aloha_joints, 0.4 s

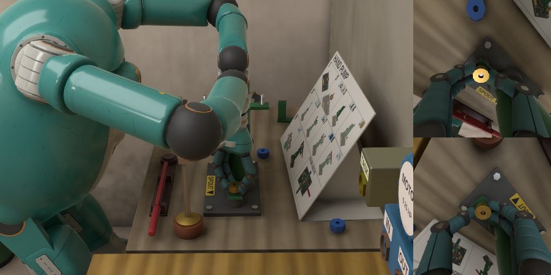R joints 89 53 -75 118 77 -84 -55, 406 -103 66, 1 0 -100, -76 65 0, 21, tips 0 -19 146, 12 19 147, -12 19 147. L joints 94 47 -79 115 -101 83 38, 404 68 65, 0 1 -100, 64 -77 -1, 21, tips 0 19 145, 12 -19 146, -12 -19 146. Torso joints 425. Base. Camera 437 -1281 757, -7 90 -44, 100 6 -4
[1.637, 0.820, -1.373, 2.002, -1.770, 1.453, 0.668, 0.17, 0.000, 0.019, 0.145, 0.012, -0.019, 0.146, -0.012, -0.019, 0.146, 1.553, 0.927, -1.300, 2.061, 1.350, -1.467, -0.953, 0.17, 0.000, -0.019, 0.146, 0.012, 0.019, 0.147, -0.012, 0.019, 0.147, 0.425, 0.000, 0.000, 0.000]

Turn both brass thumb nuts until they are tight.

[1.612, 0.819, -1.343, 2.005, -1.784, 1.475, 0.992, 0.22, 0.000, 0.023, 0.145, 0.012, -0.022, 0.146, -0.012, -0.023, 0.146, 1.567, 0.931, -1.319, 2.059, 1.358, -1.450, -1.279, 0.24, 0.000, -0.025, 0.146, 0.012, 0.024, 0.147, -0.012, 0.023, 0.147, 0.425, 0.000, 0.000, 0.000]
